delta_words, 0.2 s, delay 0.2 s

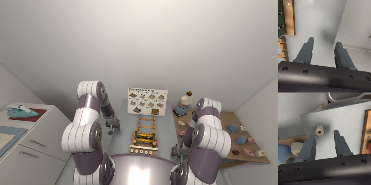R 278 840 179, -2 100 1, -99 -2 10, 43. L -197 748 343, 0 100 0, -99 0 10, 50. Base. Camera 920, 0 69 72, 100 0 0

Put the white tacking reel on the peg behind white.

R right 17 down 7 near 1 tipright 1 L right 0 B500500500
